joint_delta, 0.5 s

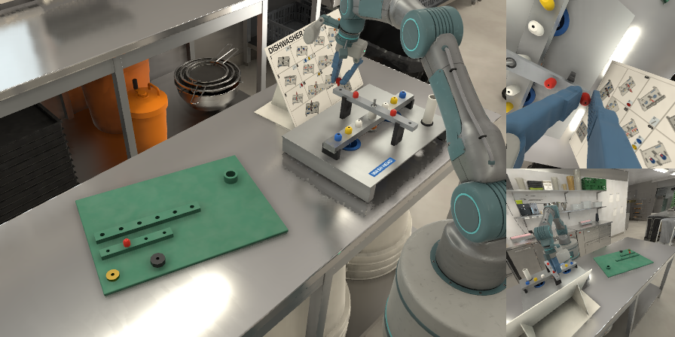R joints 9 50 59 6 66 46, 757 -91 198, 10 8 -99, 83 54 13, 16. Torso joints 278. Base. Camera -448 763 1041, 69 -33 -64, -42 -91 1

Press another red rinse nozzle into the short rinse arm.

R519528457499514482484 B500500500
